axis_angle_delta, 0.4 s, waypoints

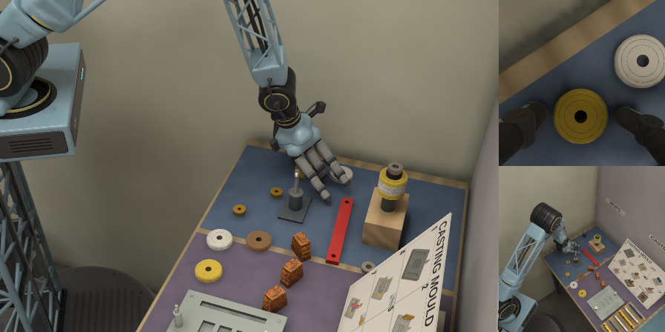R 699 -2 874, 31 14 -94, 43 -90 1, 69, tips 0 -47 175, 30 119 162, 0 45 178, -30 119 162. Camera 404 -1133 1842, 10 76 -64, 99 -14 -1

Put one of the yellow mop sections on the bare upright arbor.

position: 0.0 0.0 -0.1; rotation: -0.94 -0.32 0.08 0.7; gripper: 4.8; thumb: 0.0 0.5 0.0; index: 0.0 0.6 -0.6; middle: 0.0 -0.7 0.0; ring: 0.0 0.6 -0.6
